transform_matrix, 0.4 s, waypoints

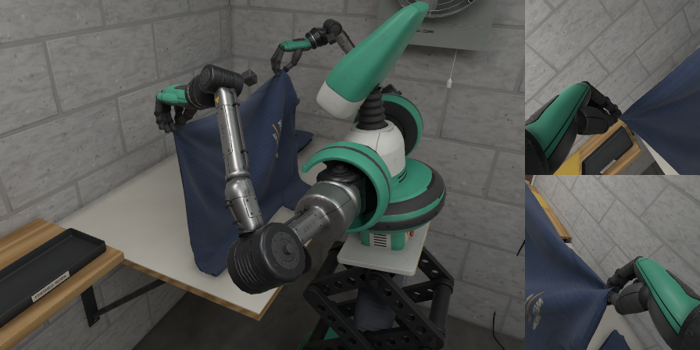R 451 -299 1213, 31 21 -93, 76 52 38, 0, tips 14 45 122, 23 56 126, 5 57 126, -12 49 122, -28 51 110. L 433 278 1221, 38 -11 -92, -88 25 -40, 0, tips 13 -50 122, 23 -56 127, 3 -46 123, -13 -47 122, -28 -49 110. Base. Camera -141 969 1563, 41 -78 -47, -89 -47 1
right matrix: -0.566 0.764 0.310 0.451 0.824 0.524 0.214 -0.299 0.001 0.377 -0.926 1.213; gripper: 0.000; thumb: 0.014 0.045 0.122; index: 0.023 0.056 0.126; middle: 0.005 0.057 0.126; ring: -0.012 0.049 0.122; little: -0.028 0.051 0.110
left matrix: -0.277 -0.882 0.380 0.433 -0.961 0.252 -0.115 0.278 0.006 -0.397 -0.918 1.221; gripper: 0.000; thumb: 0.013 -0.050 0.122; index: 0.023 -0.056 0.127; middle: 0.003 -0.046 0.123; ring: -0.013 -0.047 0.122; little: -0.028 -0.049 0.110
base: 0.000 0.000 0.000

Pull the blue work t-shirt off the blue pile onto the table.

right matrix: -0.489 0.796 0.357 0.534 0.872 0.446 0.201 -0.300 0.000 0.410 -0.912 1.096; thumb: 0.020 0.077 0.103; index: 0.019 0.033 0.114; middle: 0.004 0.046 0.120; ring: -0.012 0.050 0.122
left matrix: -0.194 -0.888 0.416 0.530 -0.981 0.174 -0.087 0.279 0.005 -0.425 -0.905 1.105; thumb: 0.020 -0.083 0.100; index: 0.019 -0.027 0.113; middle: 0.005 -0.039 0.119
